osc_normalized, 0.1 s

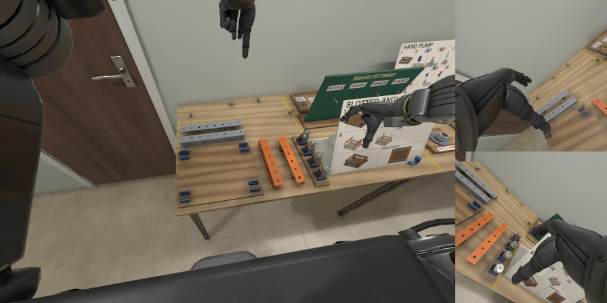R 393 -412 287, 0 0 -100, 100 0 0, 81, tips 13 -11 103, 20 89 104, 5 90 105, -8 34 57, -18 32 51. L 558 -110 462, 0 0 -100, -100 0 0, 81, tips 13 11 103, 20 -89 104, 5 -90 105, -9 -33 55, -18 -33 50. Base. Head -9 54. Camera 125 -13 643, 57 -9 -81, -15 -99 0

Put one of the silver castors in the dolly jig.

[-0.025, -0.061, -0.006, -0.005, -0.029, -0.036, -1.00, 0.000, 0.000, 0.000, 0.000, 0.000, 0.000, 0.000, 0.000, 0.000, 0.000, 0.000, 0.000, 0.000, 0.000, 0.000, 0.001, 0.002, 0.000, 0.000, 0.000, 0.000, -1.00, 0.000, 0.000, 0.000, 0.000, 0.000, 0.000, 0.000, 0.000, 0.000, 0.000, 0.000, 0.000, 0.000, 0.000, 0.000, 0.000, 0.000, 0.000, 0.000, 0.000]
